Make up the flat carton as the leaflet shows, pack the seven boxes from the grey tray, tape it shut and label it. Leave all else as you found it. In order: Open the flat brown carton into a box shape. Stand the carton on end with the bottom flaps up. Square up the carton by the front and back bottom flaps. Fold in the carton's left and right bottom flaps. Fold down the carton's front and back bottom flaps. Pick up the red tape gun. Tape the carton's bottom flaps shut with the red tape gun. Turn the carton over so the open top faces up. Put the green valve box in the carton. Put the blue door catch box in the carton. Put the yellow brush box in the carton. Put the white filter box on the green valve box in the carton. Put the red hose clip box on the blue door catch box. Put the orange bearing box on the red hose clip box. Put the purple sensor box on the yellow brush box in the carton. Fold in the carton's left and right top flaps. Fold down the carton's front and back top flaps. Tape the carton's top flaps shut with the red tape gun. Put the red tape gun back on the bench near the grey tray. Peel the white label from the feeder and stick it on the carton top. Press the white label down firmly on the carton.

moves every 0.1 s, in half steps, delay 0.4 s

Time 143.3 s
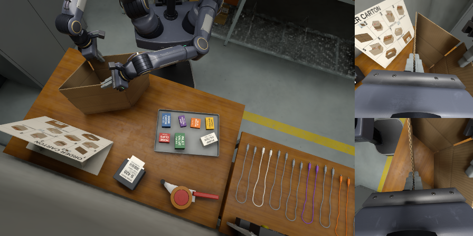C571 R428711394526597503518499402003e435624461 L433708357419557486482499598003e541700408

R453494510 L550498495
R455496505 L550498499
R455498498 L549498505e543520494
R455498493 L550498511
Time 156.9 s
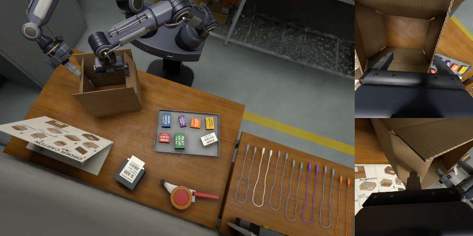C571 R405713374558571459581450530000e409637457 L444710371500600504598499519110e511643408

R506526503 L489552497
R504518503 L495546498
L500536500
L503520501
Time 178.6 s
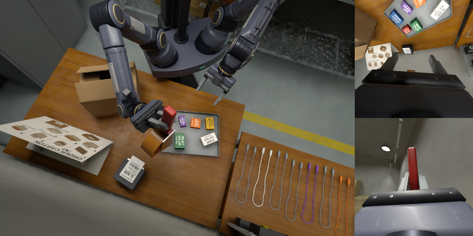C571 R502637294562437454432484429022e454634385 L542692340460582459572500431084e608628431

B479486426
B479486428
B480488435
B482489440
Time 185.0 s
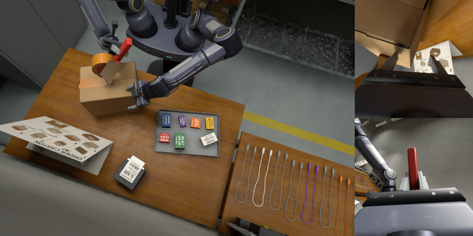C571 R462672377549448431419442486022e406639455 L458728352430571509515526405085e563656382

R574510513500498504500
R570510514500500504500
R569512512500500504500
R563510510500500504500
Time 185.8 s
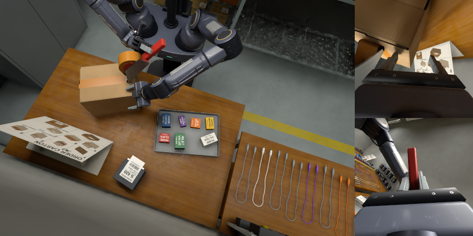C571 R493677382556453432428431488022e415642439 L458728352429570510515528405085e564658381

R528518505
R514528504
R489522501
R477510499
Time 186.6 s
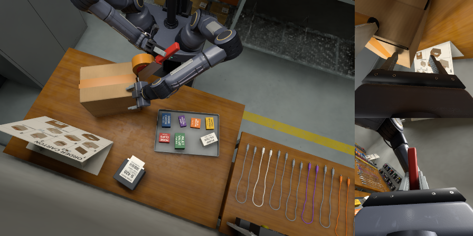C571 R504684384557454432430430488022e424649425 L458728352429570510515528405085e564658381

R496530500
R497532502
R497532502
R496528500
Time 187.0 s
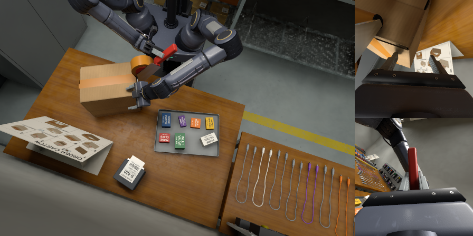C571 R503687383556454432428431488022e422651423 L458728352429570510515528405085e564658381

R482508496499500498500
R468488495501500490500
R476484498
hold
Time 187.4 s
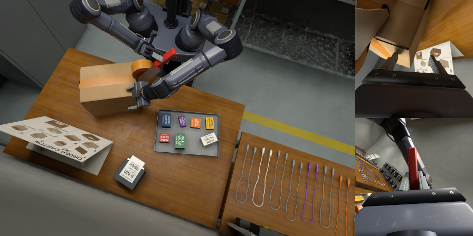C571 R503694383556453432428432488022e423658418 L458728352429570510515528405085e564658381

R497498502
hold
R501498502
R524490505
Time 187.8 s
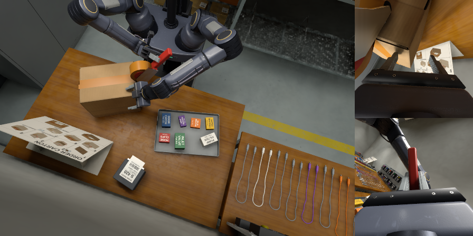C571 R499693383552450431423438487022e420660417 L458728352429570509515528405085e564658381

R545476511 L503510501
R546454516499500503500 L508490493
R528436517 L518466483
R512418525 L537446468
R502416533 L552444457
R499446523 L538466470
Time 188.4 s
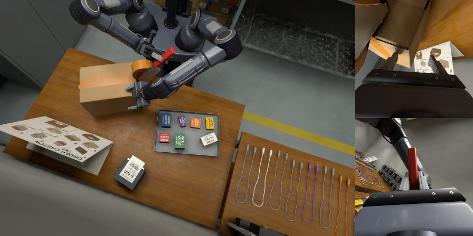C571 R503691383554451431424436487022e424659417 L458728352429570510515528405085e564658381

L513488490
hold
hold
hold
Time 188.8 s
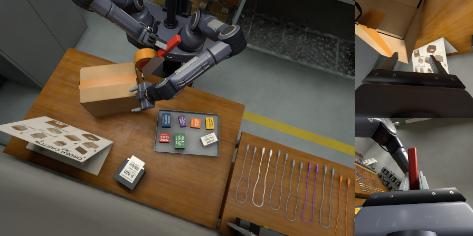C571 R507675388553451431424436487022e424645429 L466719345431572508515526405084e567655384

hold
R500498504 L499498503
R498500505 L497498504
hold
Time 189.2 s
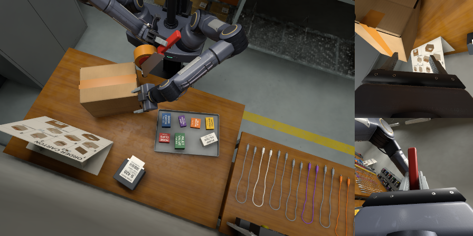C571 R507673389553451431424436487022e424643431 L467718343431572508515526405084e568654384

hold
R501498502
hold
R481474499493500499500
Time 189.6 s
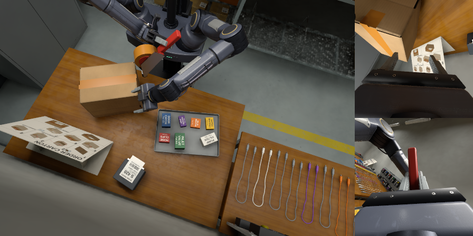C571 R506673389553451431424436487022e423643431 L467718344431572508515526405084e568654384

R448434493482496492500
R419412486474494490500
R404418480472494495500
R400440473479494503500
R393462464487496510500
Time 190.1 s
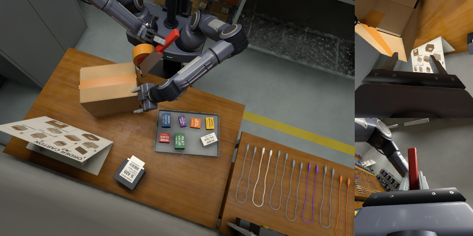C571 R501667388552445435422438490022e420641437 L467718343431572508515526405084e568654384

R390488459497498515500
R390510459506500519500
R390526459513502523500
R391538461520506523500
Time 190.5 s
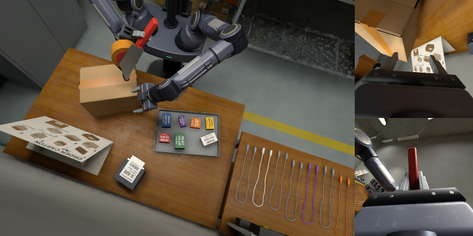C571 R479653381555436447422437495022e411636455 L467718344431572508515526405084e568654384

R394546466525508520500
R395552472526510518500
R393560477529510516500
R396564483533510514500
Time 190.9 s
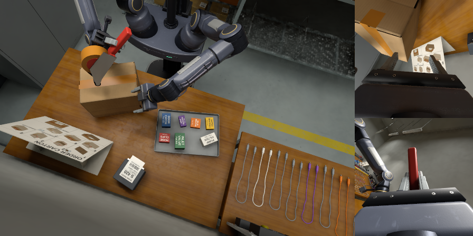C571 R455659372563450440432427489022e408635464 L467718344431572508515526405084e568654384

R397568489535512513500
R398572493534514511500
R394576500537516509500
R399578504538516506500
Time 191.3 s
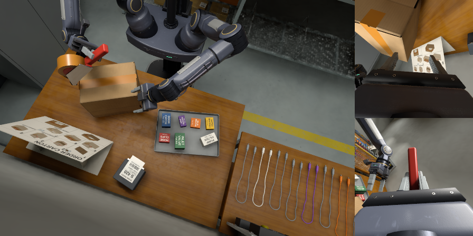C571 R434671367563470429438424478022e407636466 L467718344431572508515526405084e568654384

R400582510540518505500
R408582515540516505500
R410586519540518503500
R410590523543520499500
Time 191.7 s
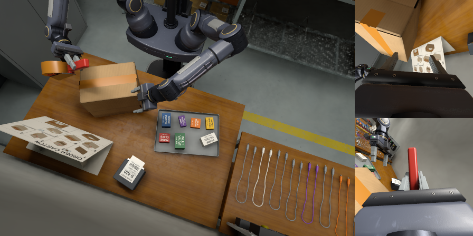C571 R410687365556495417439429463022e404638466 L467718344431572508515526405084e568654384

R419592527545518498500
R425598530546520497500
R438604528549522493500
R453610526552522491500
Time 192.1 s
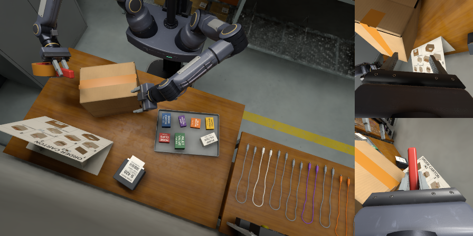C571 R389707368545521413434442452022e400641465 L467718344431572508515525405084e568654384

R479612519556518489500
R511610508558516488500
R534610495553512488500
R544604489537508493500e510544421
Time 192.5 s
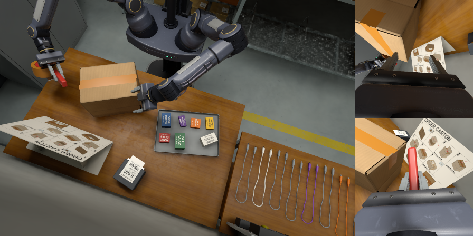C571 R373730374535549420423466446022e397646460 L467718344431572508515525405084e568654384

R536598494523504496500e501550437
R520590498
R504572503
R500554504
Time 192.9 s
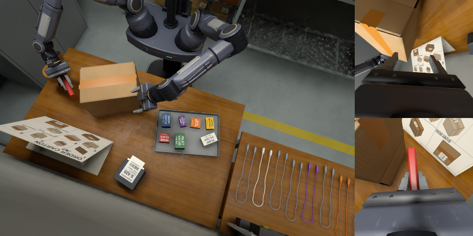C571 R376754375533573440415495447022e397653446 L467718344431572508515525405084e568654384

R500532504
R504518503
R501508502
hold
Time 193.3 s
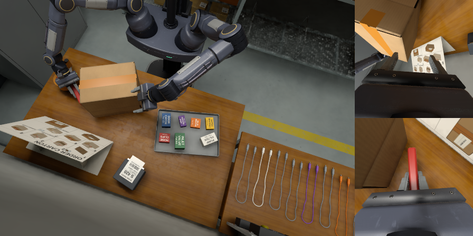C571 R379773374534576444415500448022e394664437 L467718344431572508515525405084e568654385

R503500501500500500538
hold
hold
hold
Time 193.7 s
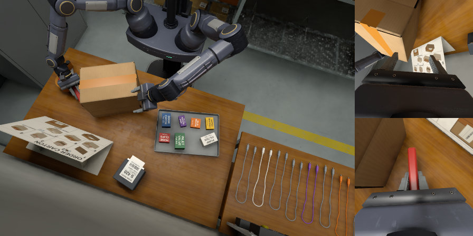C571 R379778374533577445415500448022e393668436 L467718344431572508515525405084e568654385

R501498502
hold
hold
hold
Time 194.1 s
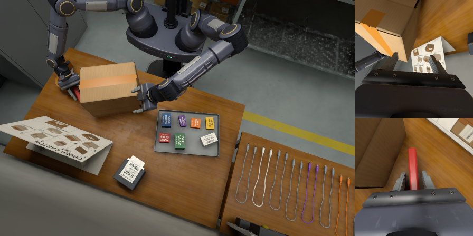C571 R380778374533577445415500448050e393668436 L467718344431572508515525405084e568654385

hold
hold
R502498499
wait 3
R498474508
R494448515
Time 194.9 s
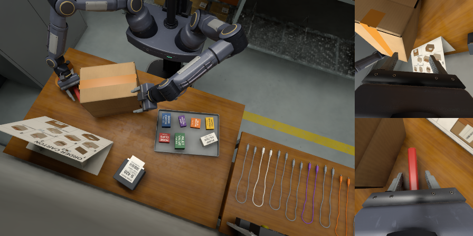C571 R379778374534577445415500448060e393668436 L467718344431572508515526405084e568654385

R489412522
R487396526 L506498503504498500461
R490428519 L523498508526490501500
R499476507 L540496514548482503500
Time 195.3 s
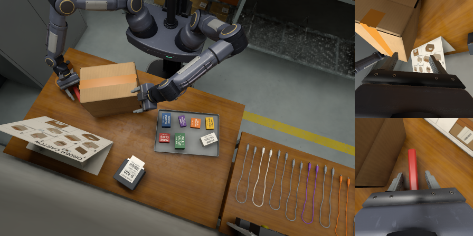C571 R378772375533577445415500448060e394664438 L467718344431572508515526405084e568654385

L548496516559478503500
L548494516559480503500
L547494515558480502500
R501498502498496501500 L548494516562478500500
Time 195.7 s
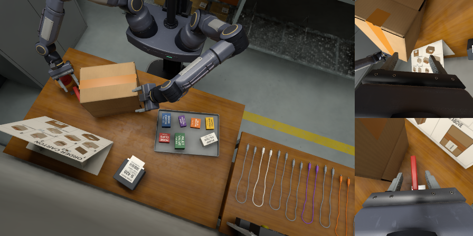C571 R376758379533577445415500448060e398654443 L470718345430570514520538410076e569655384

R503494498491484505500 L546494516561478498500
R508490493485470511500 L546494516561480498500
R509488491482464513500 L545494514558480497500
R509488491480464514500 L549494514560480496500e531520501
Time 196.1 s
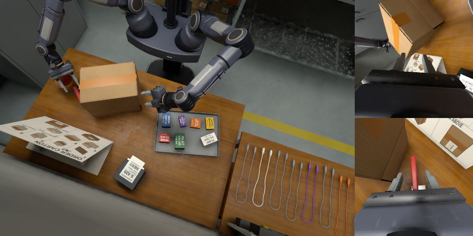C571 R377758378534577445415500448060e398654443 L480717348425558531531573440045e576659384

R509490491480466514500 L555496517560480496500
R509488491480466514500 L560498521559480494500
R509488491480464514500 L554504527559480494500
R507488492480464514460 L539510533559480494500
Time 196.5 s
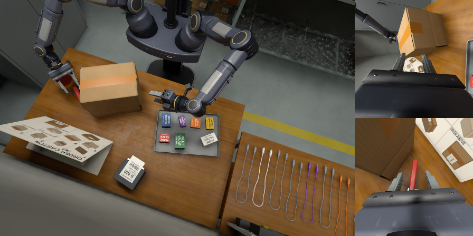C571 R378757376540573445429487431060e396656443 L490716351419542541539591484045e581662384

R509490491479466512460 L516520537559482494500
R508490493477466513460 L496526541562482495500
R509490492477468513500 L478530542559482494500
R507488492477468513460 L470530540558480493500
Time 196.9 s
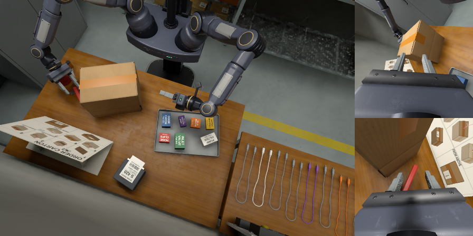C571 R379754374548569446451470418060e394659444 L502716356414526544541586531045e589663387

R507488492475466512464 L468526536561480493500
R509488491475466512500 L471522530559482494500
R509490492476468511500 L473520525559484494500
R508488493475468512500 L474520524561482493500
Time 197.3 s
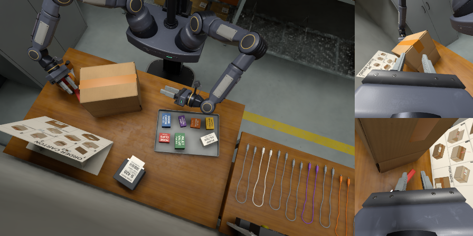C571 R381752372555565448477452416029e391662444 L499722364408510539537560571045e593666388

R508490493475470512500 L474520524559482494500
R509488491474468510500 L474522526559482494500
R507488492474470510500 L474522524559482494500
R508488493474468510500 L474524524562482495500e509536491
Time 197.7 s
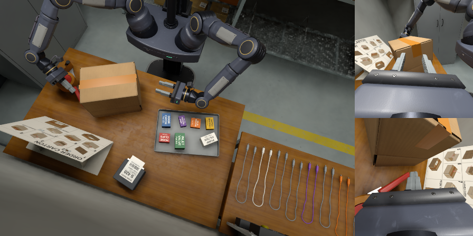C571 R383750370562561451502436423000e389666444 L493727370404498528527520594045e593671385

R508488493474470510500 L474524524559482494500
R509490492472470511500 L474524524559480494500
R508488493471470509500 L476524523557480495500
R508488493473470508500 L476524523560482496500
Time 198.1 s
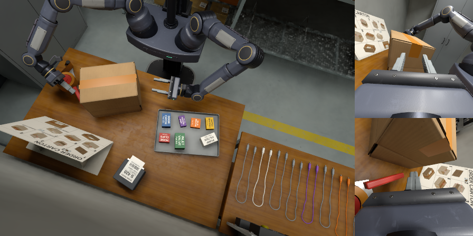C571 R384748368569556455527422444000e387671443 L486733375401492510512468594045e594679383

R508490493471470509500 L474526524560480496500
R509490492472472507500 L476524523555480496500
R507492496481484504500 L486516515536488498500
hold
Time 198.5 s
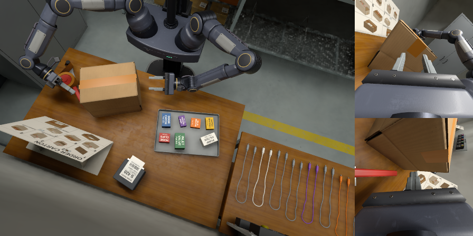C571 R385746366575553460542416466000e386674442 L481738380400494494499434575045e595685381

hold
R501498502
hold
hold
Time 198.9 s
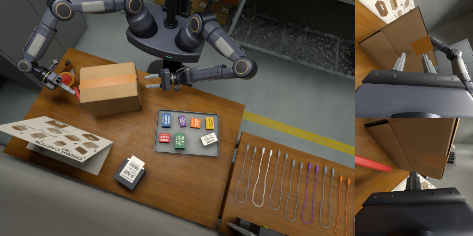C571 R387744365578550463549414488000e385679440 L476743383402500482491413549045e594695379

hold
L502498499
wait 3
R529518507 L472518495
R555534513 L446534489
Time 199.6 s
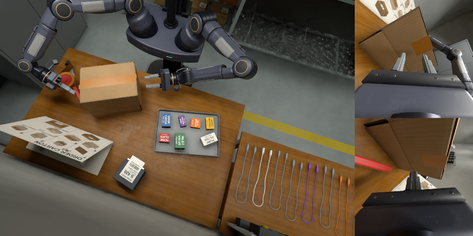C571 R386744365578550463549414487000e385679440 L476742383402500482491413549045e594694379

R553524512 L448526490500502500500
R537506509 L465508495
R519498505 L484498500
R508494502 L496494500
R508470502e511480496 L497470499
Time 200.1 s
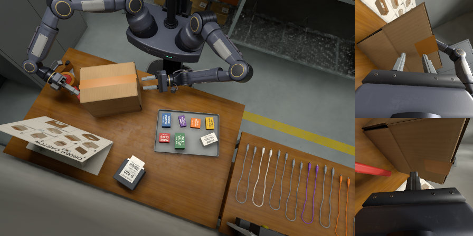C571 R392748366578550463549414487000e386677441 L470746381402500482491413549045e589700376

R508442502e515464503 L497442499504498500500
R511428503 L500430500530498504500
R511430503 L498432501556500510500
R510456501 L498458501569500512500e525498511
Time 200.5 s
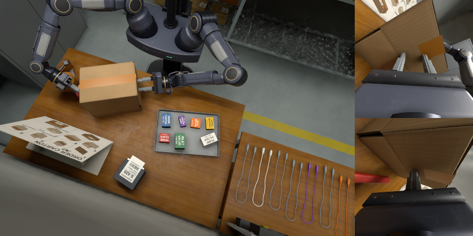C571 R396749367578550462549414487000e386674442 L466747380401500483492413549045e585701374

L497484499570498511500e523528508
L496496497570498511500e519536505
L497498499573500512500
L498498501573500512500
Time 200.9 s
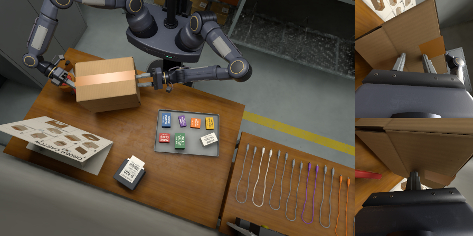C571 R396735367578551462550414487000e390665444 L466733381401499483497403524045e590693377

L498498501572500510500
L497498499570500511500e513548511
L497498499570500511500
L498498501570500511500e512550514
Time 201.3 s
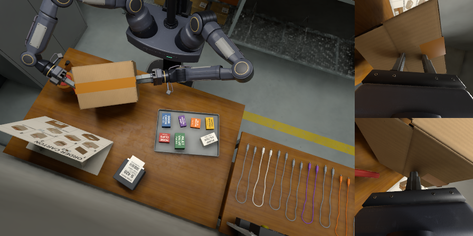C571 R396735367578551462549414487000e390665444 L466732380401500483504403478045e593699378

L497498502572500510500
L497500502570500511500
L497500502570500511500
L497498502571500513500
